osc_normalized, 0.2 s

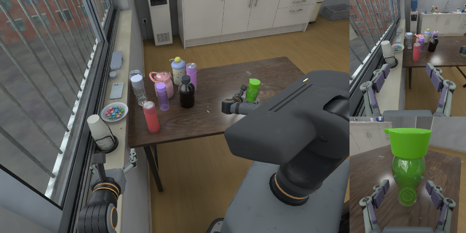R 332 -670 87, -16 -93 -34, -99 17 0, 90. L 490 107 349, 66 -67 -35, -71 -70 0, 90. Camera 104 240 865, 47 -51 -72, -79 -60 -8

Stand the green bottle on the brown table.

[0.037, 0.196, 0.070, 0.000, 0.000, 0.000, -0.69, 0.000, 0.000, 0.000, 0.000, 0.000, 0.000, -0.69]
